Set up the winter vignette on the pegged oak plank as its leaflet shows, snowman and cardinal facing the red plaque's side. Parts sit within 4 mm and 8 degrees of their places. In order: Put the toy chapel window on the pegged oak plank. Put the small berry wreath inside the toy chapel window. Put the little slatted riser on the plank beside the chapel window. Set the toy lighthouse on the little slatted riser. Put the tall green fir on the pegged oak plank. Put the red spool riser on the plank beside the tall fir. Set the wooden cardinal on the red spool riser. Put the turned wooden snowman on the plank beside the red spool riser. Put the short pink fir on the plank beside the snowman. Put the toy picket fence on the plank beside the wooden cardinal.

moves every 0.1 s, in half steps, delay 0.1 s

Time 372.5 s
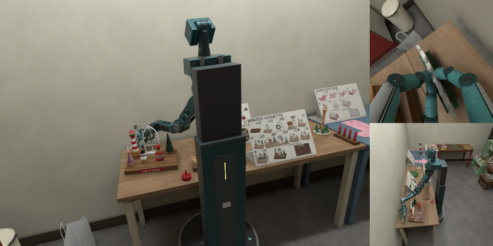C521 R393680620436577494562556556004t500492650i513507653m494503651e484636585

R583446503504512501500m513494492
R599448501504520501500i481490489m513494492
R605450501506526502500i482490489m514494492
R609454501506528502500i482490489m514495492
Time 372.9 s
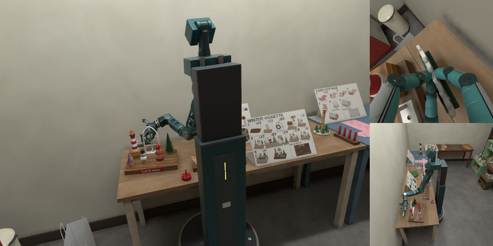C521 R413669621435576505568554549003t500492650i513507653m494504651e500647574

R611456501506530500500i481490489m514495492
R611458503506532500500i481490489m514495492
R611460503508532501500i481490489m514495492
R611462503507530498500i481490488m514495492
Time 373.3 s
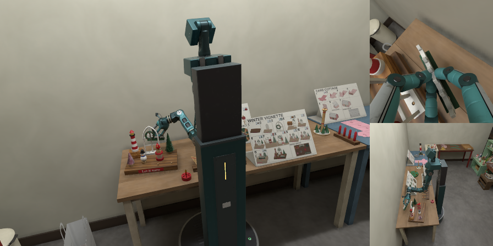C521 R437660622438575524577553535003t500492650i513507653m494503651e512652560

R609462503507526498500i481490488m514496492
R598468503505520497500i481490488m514496492
R581474504503514499500i481491488m514496492
R547486503503508499500i481491488m514496492
